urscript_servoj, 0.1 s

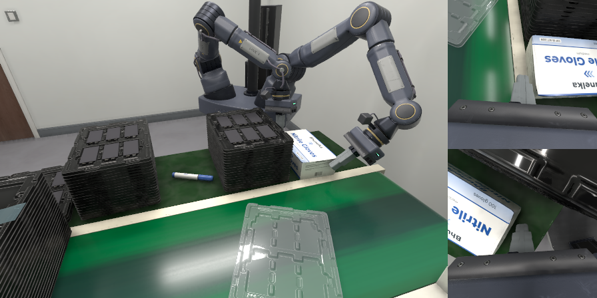R joints -44 69 34 90 -63 55 -56, 274 254 808, 18 12 -98, -24 -96 -16, 0. L joints 59 40 8 79 25 68 -120, 424 476 806, 33 -62 -71, -82 -56 11, 0. Torso joints 446. Camera 1129 506 1240, -74 -44 -51, -49 87 -3
servoj([-0.7749, 1.1985, 0.5882, 1.5672, -1.0949, 0.9573, -0.9726]) # right
rq_move(255) # right
servoj([1.0271, 0.6943, 0.1400, 1.3761, 0.4300, 1.1797, -2.0943]) # left
rq_move(255) # left
set_torso([0.446])

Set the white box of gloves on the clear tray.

servoj([-0.7788, 1.2192, 0.5838, 1.5345, -1.0953, 0.9595, -0.9886]) # right
servoj([1.0313, 0.6855, 0.1424, 1.4111, 0.4331, 1.1547, -2.1073]) # left
